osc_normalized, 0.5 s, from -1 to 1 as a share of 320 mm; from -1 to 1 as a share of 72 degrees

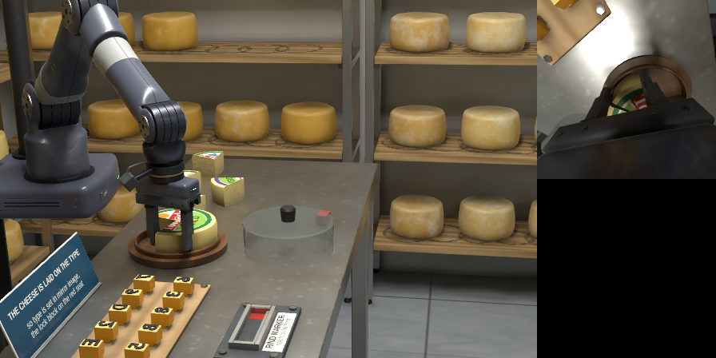R 405 -454 44, 1 0 -100, -91 41 -1, 60. Base. Camera 707 -1968 655, -7 95 -31, 100 7 -3

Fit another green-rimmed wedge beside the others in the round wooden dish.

[0.023, -0.005, 0.001, 0.001, 0.001, 0.049, -0.09, 0.000, 0.000, 0.000]
